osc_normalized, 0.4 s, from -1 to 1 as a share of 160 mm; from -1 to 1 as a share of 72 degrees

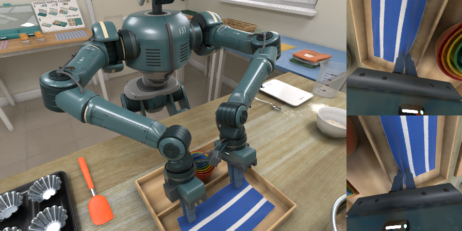R 607 -160 27, 31 4 -95, 94 14 31, 9. L 581 8 28, 31 3 -95, -94 -13 -32, 7. Base. Camera 822 -299 528, -73 33 -60, 42 91 -1

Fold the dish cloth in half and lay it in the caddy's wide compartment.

[-0.006, -0.001, 0.031, -0.001, 0.008, 0.000, 0.66, -0.009, 0.000, 0.029, 0.003, 0.013, 0.000, 0.67, 0.000, 0.000, 0.000]
